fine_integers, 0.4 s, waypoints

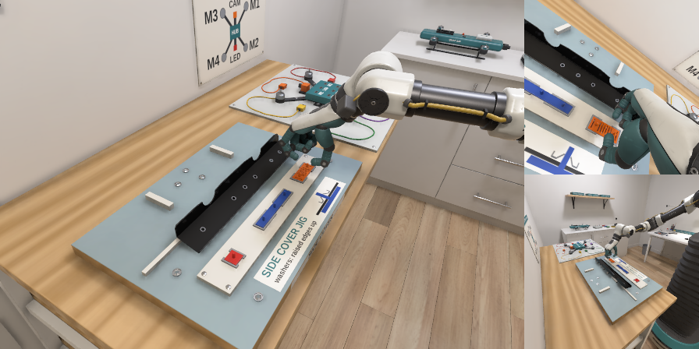R 444 -518 58, -3 10 -100, 99 -15 -4, 16, tips 17 25 106, 17 68 108, 6 44 75, -10 40 66, -22 39 60. Base. Camera 337 51 459, 26 -75 -61, -93 -36 4
44434,-51781,5760,-23157,-19865,-640,1556,1735,2547,10638,1727,6842,10778,649,4364,7451,-1008,3995,6626,-2155,3923,5959,0,0,0

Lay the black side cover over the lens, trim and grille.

46750,-50239,6830,-23514,-19827,-518,822,1735,3047,10638,1727,6342,10778,651,4369,7377,-1010,3994,6631,-2097,3846,5898,1,1,1
